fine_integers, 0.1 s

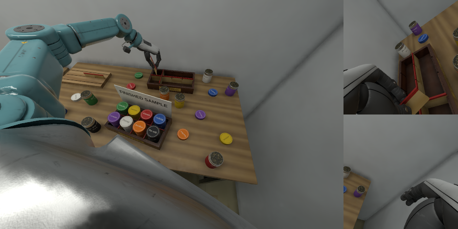R 452 -138 455, 0 0 -100, 100 0 0, 96, tips 15 -12 123, 21 106 124, 4 106 125. L 571 421 119, 4 -2 -100, -73 69 -4, 0, tips 15 -41 124, 21 -54 125, 4 -53 125. Base. Head 31 57. Camera 129 36 508, 47 29 -84, 52 -85 0
45240,-13754,45468,-22203,-22211,19,9600,1505,-1201,12308,2121,10562,12426,405,10632,12533,57120,42148,11929,-12340,28591,-476,0,1489,-4084,12430,2089,-5426,12515,366,-5343,12524,0,0,0,5494,9934

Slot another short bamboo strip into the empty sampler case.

45228,-13743,45474,-22200,-22211,15,9600,1500,-1198,12309,2123,10560,12426,403,10630,12534,57746,38764,11921,-9834,29480,-616,0,1570,-5422,11944,2021,-4631,12260,443,-4815,12337,1,0,0,5507,9915
